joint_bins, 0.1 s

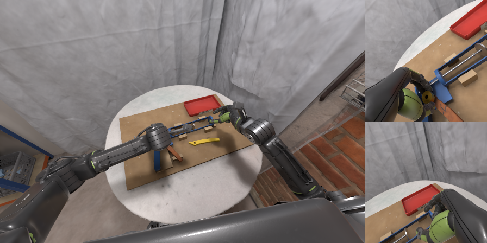R joints -2 38 -8 129 20 -59 84, 467 -212 150, 42 62 -66, 82 -57 -1, 22, tips 15 21 124, 16 73 125, 7 44 74, -10 40 66, -21 39 60. L joints 46 20 -74 111 12 -101 85, 432 27 67, 1 -1 -100, -98 -20 -1, 20, tips 16 -28 124, 25 -63 125, 6 -64 125, -10 -43 56, -22 -42 51. Torso joints 423. Base. Head -9 52. Camera 96 -13 625, 61 -10 -79, -16 -99 0

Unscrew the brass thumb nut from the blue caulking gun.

128 128 128 128 128 128 128 59 128 128 128 128 128 128 128 128 128 128 128 128 128 128 128 128 129 128 129 128 130 127 13 127 134 130 129 124 129 128 124 130 128 128 128 128 128 128 128 128 128 128 128 128
